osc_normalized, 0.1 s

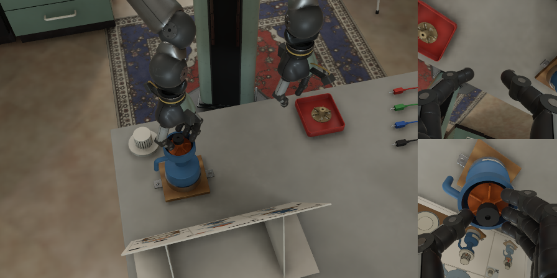R 614 -39 190, 1 0 -100, -82 57 0, 33, tips 0 -26 145, 23 24 146, 0 24 146, -23 24 147. L 490 223 232, 1 0 -100, 76 -66 1, 31, tips 0 25 145, 23 -102 129, 0 -23 146, -23 -100 132. Base. Camera 1291 155 1135, -58 -10 -81, -13 99 -3

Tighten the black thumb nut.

[0.003, 0.002, 0.001, -0.008, -0.005, 0.330, 0.48, 0.000, 0.000, 0.000, 0.000, 0.000, 0.000, 0.000, 0.000, 0.000, 0.000, 0.000, 0.000, 0.000, 0.000, 0.000, 0.000, 0.000, 0.000, 0.51, 0.000, 0.000, 0.000, 0.000, 0.000, 0.000, 0.000, 0.000, 0.000, 0.000, 0.000, 0.000, 0.000, 0.000, 0.000]
